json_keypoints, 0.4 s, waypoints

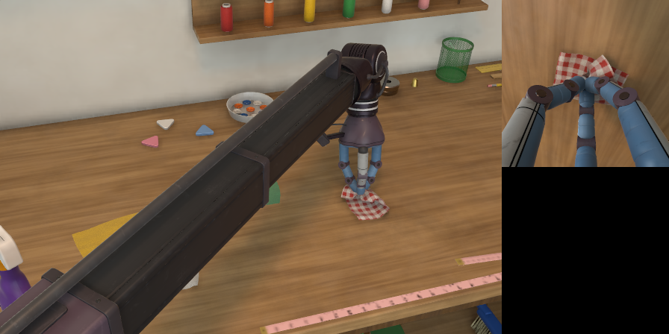R 983 -102 844, -22 -18 -96, 87 40 -27, 0, tips 0 -8 148, 6 4 149, -5 5 148. Camera 84 -362 1580, 69 39 -60, 49 -87 0
{"arm": {"points": [1009.8, -81.3, 958.7, 974.7, -106.3, 846.3, 992.2, -98.3, 840.8], "thumb": [0.0, -8.3, 147.8], "index": [5.5, 3.8, 148.5], "middle": [-5.2, 5.1, 148.1]}}

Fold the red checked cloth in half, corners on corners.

{"arm": {"points": [1009.9, -81.9, 976.2, 952.0, -116.5, 870.6, 1015.0, -87.6, 851.1], "thumb": [0.0, 25.7, 122.3], "index": [-34.3, -19.7, 106.9], "middle": [32.0, -19.0, 107.9]}}
